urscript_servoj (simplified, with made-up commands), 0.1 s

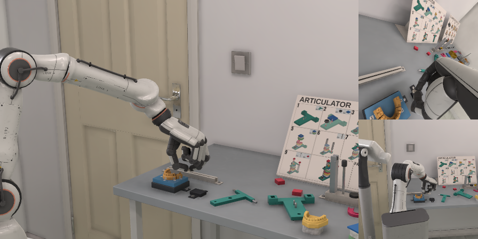R joints 29 7 106 -46 47 46, 549 -349 66, 0 0 -100, 40 -92 0, 0, tips 24 53 155, 27 76 156, 10 63 93, -14 59 83, -30 58 75. Torso joints 368. Base. Camera -1021 -1175 692, 85 47 -25, 47 -88 -2
servoj([0.5134, 0.1289, 1.8517, -0.8089, 0.8238, 0.8031])
rq_move(255)
set_thumb([0.024, 0.053, 0.155])
set_index([0.027, 0.076, 0.156])
set_middle([0.010, 0.063, 0.093])
set_ring([-0.014, 0.059, 0.083])
set_little([-0.030, 0.058, 0.075])
set_torso([0.368])
set_base([0.000, 0.000, 0.0000])

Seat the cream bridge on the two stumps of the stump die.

servoj([0.4526, 0.1605, 1.8133, -0.9421, 0.9811, 0.9832])
set_thumb([0.025, 0.056, 0.153])
set_index([0.027, 0.072, 0.155])
set_middle([0.009, 0.063, 0.093])
set_ring([-0.014, 0.060, 0.083])
